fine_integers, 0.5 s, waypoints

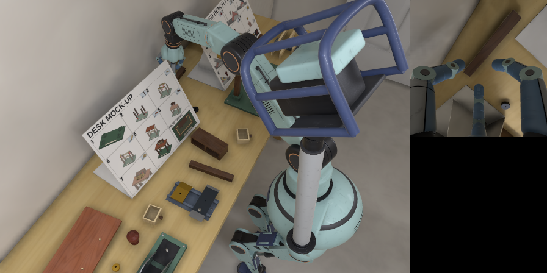R 622 -215 96, 15 -1 -99, -98 -13 -14, 48, tips 0 -32 147, 28 16 147, -27 16 146. Base. Camera -40 721 1167, 28 -52 -80, -88 -48 1
62204,-21497,9633,-22938,20053,-1810,4775,0,-3215,14660,2793,1584,14653,-2704,1587,14607,0,0,0

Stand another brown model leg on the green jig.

62402,-23606,7026,-22316,22141,33,4719,0,-3204,14658,2801,1554,14686,-2712,1587,14602,2,24,0
